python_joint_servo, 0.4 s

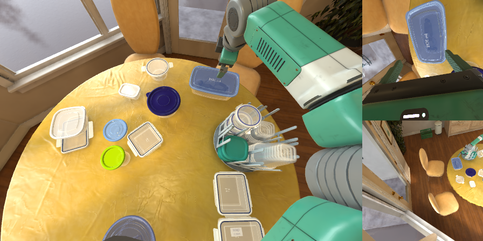R joints 44 101 -96 75 89 -68 -54, 679 -74 251, 39 -2 -92, -92 4 -39, 110. Torso joints 77. Base. Camera 255 11 615, 35 7 -93, 20 -98 0
arm.servo_j([0.763, 1.768, -1.676, 1.317, 1.556, -1.194, -0.938])
arm.gripper.move(0.110)
torso.move(0.077)
base.move(0.000, 0.000, 0.000)

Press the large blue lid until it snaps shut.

finish()
